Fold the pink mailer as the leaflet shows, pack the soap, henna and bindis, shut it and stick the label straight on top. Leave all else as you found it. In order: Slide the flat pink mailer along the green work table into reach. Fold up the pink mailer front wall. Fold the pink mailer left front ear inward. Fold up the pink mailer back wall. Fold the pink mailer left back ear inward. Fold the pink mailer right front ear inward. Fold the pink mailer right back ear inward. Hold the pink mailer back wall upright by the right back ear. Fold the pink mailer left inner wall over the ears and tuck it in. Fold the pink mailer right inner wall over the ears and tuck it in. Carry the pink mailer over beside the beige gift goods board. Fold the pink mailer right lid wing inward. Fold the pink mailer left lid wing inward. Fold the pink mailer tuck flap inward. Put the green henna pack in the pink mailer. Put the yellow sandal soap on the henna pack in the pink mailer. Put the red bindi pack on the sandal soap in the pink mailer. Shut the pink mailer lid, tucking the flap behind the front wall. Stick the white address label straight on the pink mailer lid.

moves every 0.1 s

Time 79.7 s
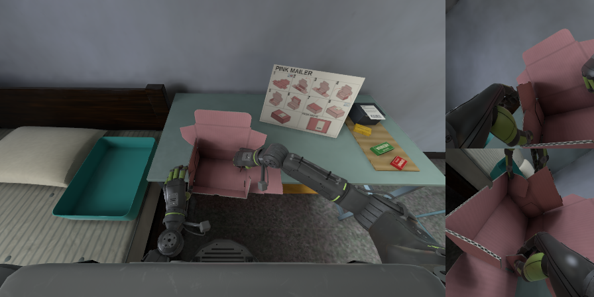C553 R521655340512595530405503530000t516545621i520557625m504556624r488552622l472555609e597606273 L464641318512563577523574436067t515493624i521411625m504411625r487412621l472410609e427622200 E500553

R500498501496500500500 L496490498485499497500t501483499i500509500m500504500l500502500e498499499
L498494497487501500500t501490500i500506500m500503500e485501508
L499498496488503502500t500503500i500498500m500499500r500498500l500498499e480500512
L499500496489503504500t499516500i500491500m500494500r500495500l500495499e480500513
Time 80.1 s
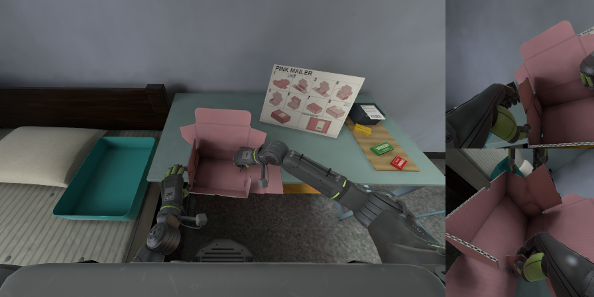C553 R521654340512595528405503530000t516545621i520557625m504556624r488553622l472555609e597605274 L464639317513575565522562424052t516482624i521417625m504414625r487413621l472411609e423622201 E500553

L499500496491503504500t499510500i500497500m500500501r500501500l500501501
Rt501528484i499473486m500496498r500498499 L499501496494503503500t500513500i500490500m500493500r500494500l500495498
L499502497498503502500t500506500i500495500m500497500r500497500l500498499
L499504498502502502500t500510500i500489499m500491500r500491500l500493497
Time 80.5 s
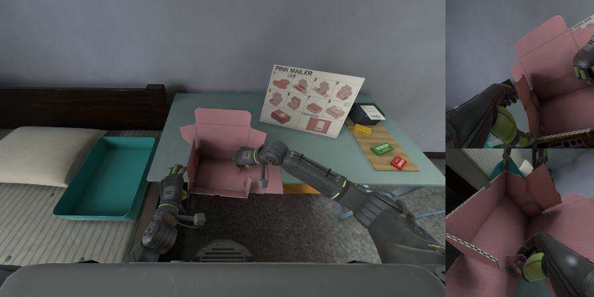C553 R521654340512595528405503530000t516545621i521557625m504556624r487553622l472555609e597605274 L464641315512581558515556419077t515498624i521406625m504408625r487407622l473408608e417622205 E500553

L499505499505502501500t500505500m500495500r500495500
L499505499506502500500t500507500i501490499m500493500r500493500l500493497
L499505499507502500500t500505500i501493499m500495500r500495500l500494497
L499506501509502500500t500506499i501494498m500495500r500495500l500495497
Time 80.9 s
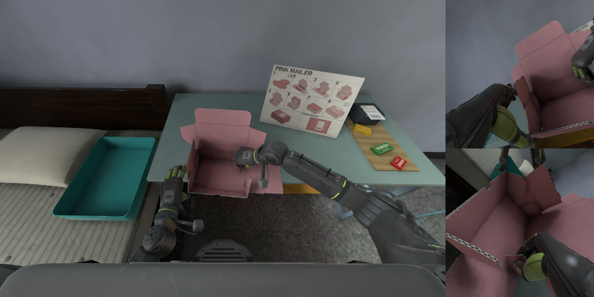C553 R521654340512595528405503530000t517545621i521557625m504556624r487553622l472555609e597605274 L463643315513575565513564424096t515507624i521394624m504399626r487399622l473401605e419620201 E500553

L499507503511501499500t500503500
L501508503511501499500i500499500
L502506501507501499500i500501501
Li500505502
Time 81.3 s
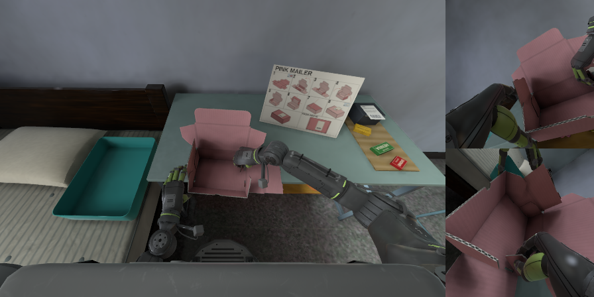C553 R521654340512595528405503530000t516545621i521557625m504556624r487553622l472555609e597605274 L463645317515566574513572432096t515509624i521392623m504398626r487397622l473402605e428621196 E500553

Li500506502l499496498
Li500505502
Li500504501
hold
L500499499i501503501
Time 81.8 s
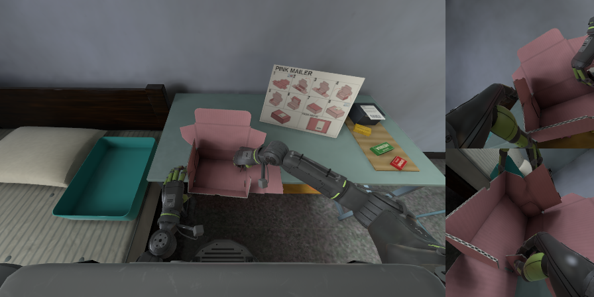C553 R521654340512595528405503530000t517545621i521557625m504556624r487553622l472555609e597605274 L463645317515566574513572432096t515509624i521399625m504398626r487397622l473399604e427621197 E500553

hold
Rr500499500 L500499499i501502501
Li500502500
hold
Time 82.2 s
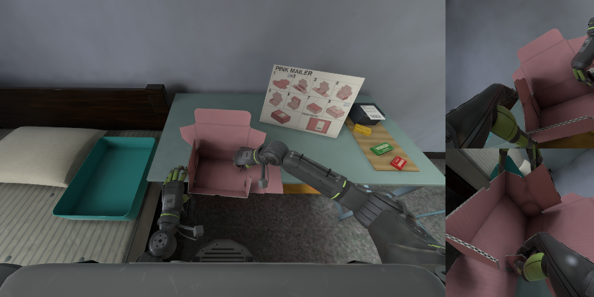C553 R521654340512595528405503530000t517545621i521557625m504556624r487554622l472555609e597605274 L463645316515566574513573432095t515509624i521402627m504398626r487397622l473399604e427620196 E500553

hold
L502500502505500501500t500496501i500495499r500502500l500501500
L504499504509500501500t500487503i500498500m500503500r500505500l500503501
L504498505509500500500t501473503i500506501m500507500
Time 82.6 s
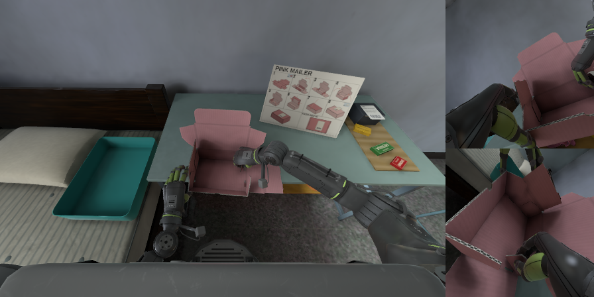C553 R521654340512595528405503530000t517545621i521557625m504556624r487554622l472555609e597605274 L464645318515560579512578439086t514502626i521402627m504399625r487400622l473404606e425621199 E500553

L502498504506500499500t502459500i500517502m500511500
L501498504504499499500t502463498i500516502m500509500
Rr500500501 L500498505503499499500t501479496i500511500m500507500r500503500l499499500
L501498504503500499500t502480490i500523494m500523498r500511500l499506502
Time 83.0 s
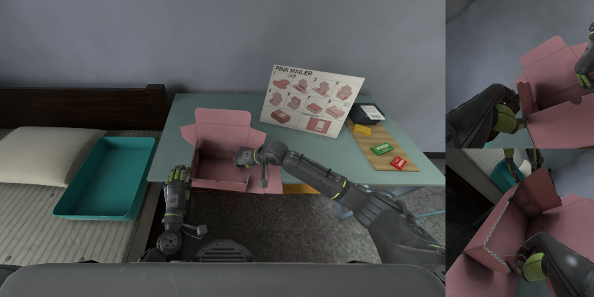C553 R521654340512595528405503530000t517545621i521557625m504556624r487554623l472555609e597605274 L465644320515555583515581444037t516466625i520418628m504411625r487404622l473405607e422622203 E500553

L501499504503500499500t501489493i501517496m500520498r500516500l499510502
Rm500496499r500503500 L501499504503500499500t501500498i501506498m500510499r500511500l499507502
Ri498474486m500497499r500499498 L502499504503500499500t499523504i501490500m500490501r501500500l500499500
L502499503502500499500t499534504i501482500m500483501r500493500l500495499
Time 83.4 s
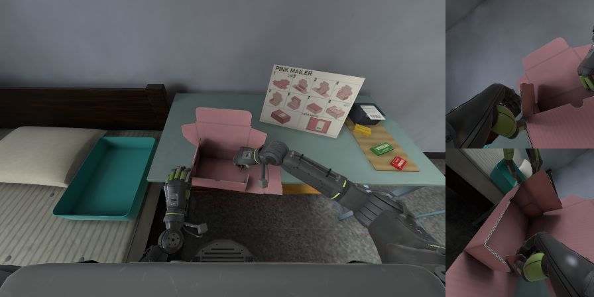C553 R521654340512595528405503530000t517545621i521557625m504556625r487554622l472555609e597605274 L465643322515551585516583447036t516473623i520423626m504421625r488414622l472411609e421623206 E500553

Rr501493497 Lt499533502i501483500m500486501l501498500
Lt500522499i501487499l501499500
Lt500513499i501493499m500497500l500498500
Ri498473486r501497499 Li501496499
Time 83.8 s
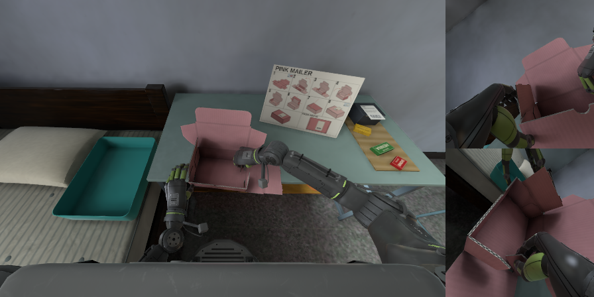C553 R521654340512595528405503530000t517545621i521557625m504556624r487552621l472555609e597605274 L465644322515550585517583447079t515502624i521406625m504410625r487410622l473409609e421623206 E500553

hold
Lt500497501i500502501m500501500r500504500l500502501
Lt500488501i500507501m500502500r500505500l500503500
hold
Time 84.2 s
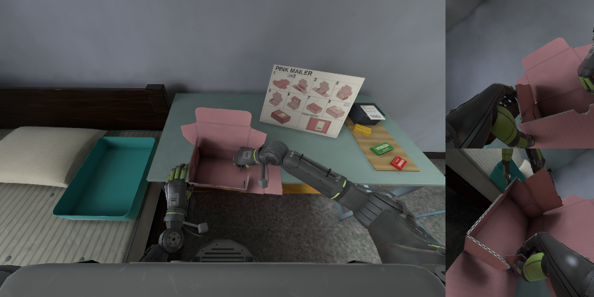C553 R521654340512595528405503530000t517545621i521557625m504556624r488553622l472555609e597605274 L465643322515550585517583447074t515499624i521408625m504411625r487413622l473413609e421623206 E500553

L500500500504501499500l500501500
L500500502508502498500t501493500i500505500m500502500r500502500l500501500
L499500503510503497500t501493500i500505500m500503500r500503500l500503500
L499500503509503496500i500505500m500504500r500503500l500503500
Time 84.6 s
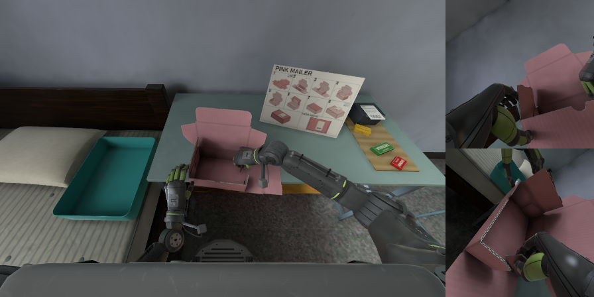C553 R521654340512595528405503530000t517545621i521557625m504556624r488552622l472555609e597605274 L465643323520540589518588456064t515492624i521413625m504414625r487416622l473415609e417624211 E500553

L500500502506502498500t501493500i500505500r500497500l499500500
Lt501492500i500505500l500495500
Rr500498499 Lt501491500
Lt501491499i501505500
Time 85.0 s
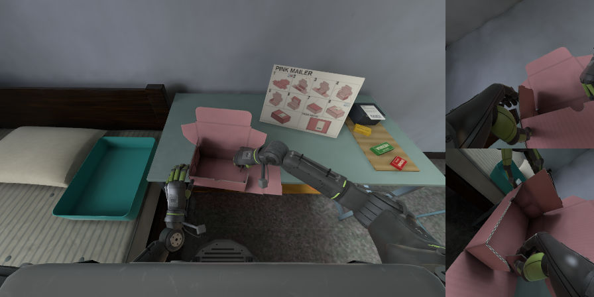C553 R521654340512595528405503530000t517545621i521557625m504556624r488552622l472555609e597605274 L465643323521537590519589459056t515487624i520416625m504416625r487413622l472410609e415624214 E500553

Lt500495500i501503500
Lt500499500i501501500
R499500499499499500500 L500499500500501500500t500503500m500499500
R499499500497499500500 L500500500501506503500t500504500i500499500
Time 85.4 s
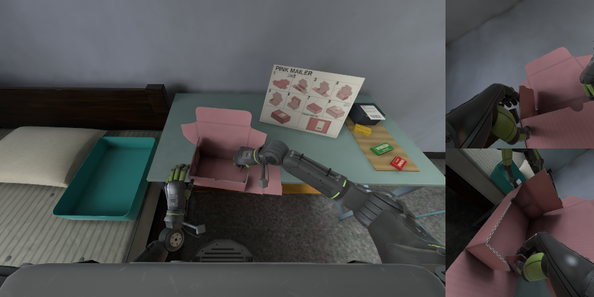C553 R521654340512595528405503530000t517545621i521557625m504556624r488552622l472555609e597605274 L465643323522537590519589459055t515486624i521416625m504416625r487413622l473410609e415624214 E500553

R499498501495500501500 L500500501502511507500t500504500
R499498501496500501500 L501500501502514510500t500504500m500499500
L502500501501515511500i501499500
L503500500500514511500
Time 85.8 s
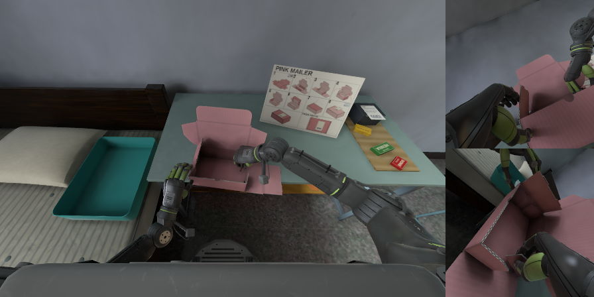C553 R521654340511597523405504530000t517545621i521557625m504555624r488552621l472555609e597604275 L466644324535540585496591459061t515490624i520415625m504414625r487413622l473410609e404620220 E500553

L504500500500514512500
R500499499499500500500i498473485r500499500 L504501500500514512500t500501500
L504501500498514511500
L504501501497514511500
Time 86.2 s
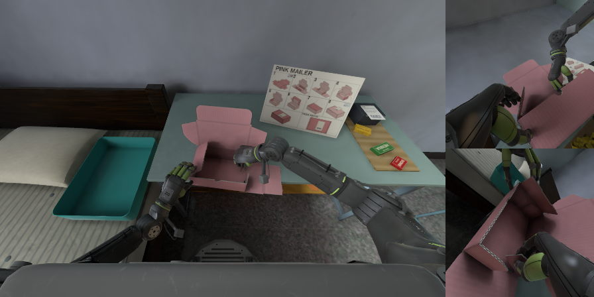C553 R521654340511597522405504530000t517545622i521557625m504555624r487552622l472555609e597604276 L468645323544548576473588460063t516491624i520414625m504414625r487413622l473410609e394614227 E500553

Rm501497499r500501500 L504501501496514512500t499497500i501505500m500506500r500508500l500504501
L504501500495513512500r500512500l500512500
L504501500495513512500r500510500
Ri498474486r501494498 L503501500494512511500m500501500
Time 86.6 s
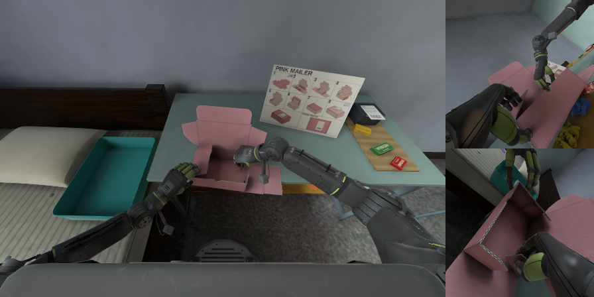C553 R521654340511597522405504530000t517545621i521557625m504556625r487554622l472555609e597604276 L469646323547559565454580461057t516490624i520416625m504420625r487423622l473422610e385607236 E500553

L503502501492511511500
L503503501490511511500
Rt500528484r500499499 L503503500490511511500
L502504500489509511500
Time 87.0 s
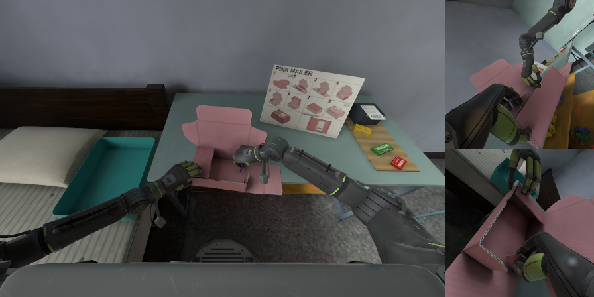C553 R521654340511597522405504530000t517545622i521557625m505555625r488552622l472555609e597604275 L470647323546574549436565460055t515489624i520418625m504419625r487424622l473422609e379598247 E500553

L502504500487506510500
Rr501497499 L501502500487505510500t500501500i501500500m500499500r500497500l500497501
L500499500487506511500t500503500i500497500m500497500r500493500l500493501
L499497501486506511500t499506500i500494500m500493500r500489500l500489500
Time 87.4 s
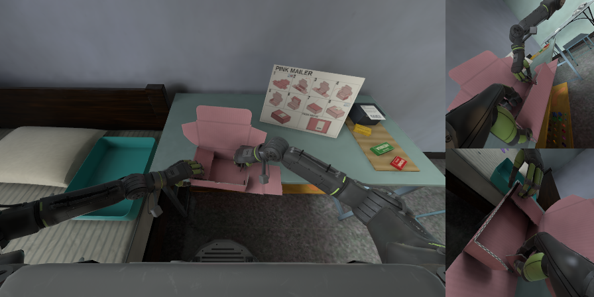C553 R521654340511597522405504530000t517545622i521557625m505555625r488552622l472555609e597604276 L470649323535590527422544456059t515490624i521417625m504416625r487419622l472417610e377588260 E500553

L499496502487506511500t500504500i500496500m500496500r500492500
L498496503489508512500t500506500i500494500m500493500r500492500l500493498e506464539
L497497504491509513500e509471533
L497497506494511512500t500505500i500495500m500493500r500495500l500496498e511476529
